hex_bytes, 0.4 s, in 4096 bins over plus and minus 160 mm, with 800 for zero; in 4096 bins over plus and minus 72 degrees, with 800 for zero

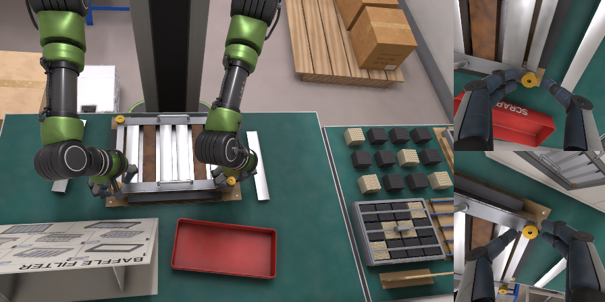R -179 817 296, -1 100 0, -85 -1 -53, 38, tips 0 -28 145, 12 27 146, -12 27 146. L 128 817 327, -1 100 1, 97 1 25, 39, tips 0 28 145, 12 -28 146, -12 -27 146. Base. Camera 877, 12 88 45, 99 -14 0

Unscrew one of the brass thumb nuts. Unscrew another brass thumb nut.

80C80A8118067FBD2CC248008288018007D08008007D08007F77F480F7F9802D2FC3B8007D17FD80083480180083B7FC800800800
